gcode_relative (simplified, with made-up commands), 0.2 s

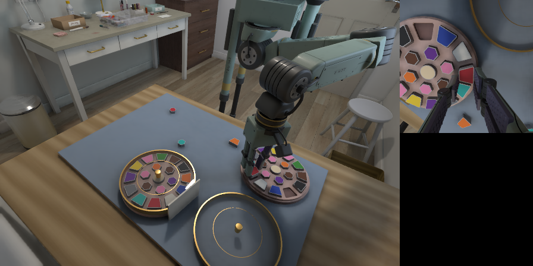R 670 156 840, 0 0 -100, 68 -74 0, 24. Base. Camera 1069 176 1257, -68 -32 -66, -47 88 7

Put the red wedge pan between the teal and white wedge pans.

G91 G1 X0.5 Y-0.4 Z-8.4 A0.0 B0.0 C0.0 S18.9
